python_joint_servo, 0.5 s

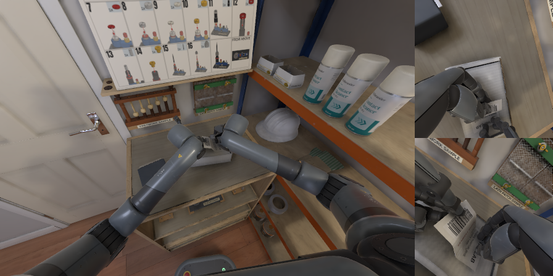R joints 32 41 -46 102 27 -66 49, 612 -127 92, -3 3 -100, 99 14 -2, 8, tips 17 34 124, 25 59 125, 6 59 125, -13 40 67. L joints 26 11 -40 99 18 -79 168, 601 -46 120, 55 -73 -41, 3 -47 88, 0, tips 17 -40 123, 24 -51 124, 6 -50 124, -14 -43 56. Torso joints 778. Base. Head -7 47. Camera 128 -10 653, 68 -8 -73, -12 -99 0
right.servo_j([0.560, 0.720, -0.808, 1.785, 0.473, -1.158, 0.851])
right.gripper.move(0.008)
right.move_thumb(0.017, 0.034, 0.124)
right.move_index(0.025, 0.059, 0.125)
right.move_middle(0.006, 0.059, 0.125)
right.move_ring(-0.013, 0.040, 0.067)
left.servo_j([0.447, 0.190, -0.690, 1.731, 0.313, -1.387, 2.936])
left.gripper.move(0.000)
left.move_thumb(0.017, -0.040, 0.123)
left.move_index(0.024, -0.051, 0.124)
left.move_middle(0.006, -0.050, 0.124)
left.move_ring(-0.014, -0.043, 0.056)
torso.move(0.778)
base.move(0.000, 0.000, 0.000)
head.move(-0.121, 0.819)

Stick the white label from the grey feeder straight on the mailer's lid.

right.servo_j([0.557, 0.716, -0.813, 1.776, 0.468, -1.149, 0.851])
right.move_thumb(0.017, 0.035, 0.123)
right.move_index(0.025, 0.060, 0.124)
right.move_middle(0.006, 0.058, 0.125)
left.servo_j([0.448, 0.190, -0.689, 1.729, 0.315, -1.386, 2.935])
left.move_thumb(0.021, -0.068, 0.109)
left.move_index(0.023, -0.035, 0.117)
left.move_middle(0.006, -0.035, 0.115)
left.move_ring(-0.013, -0.043, 0.056)
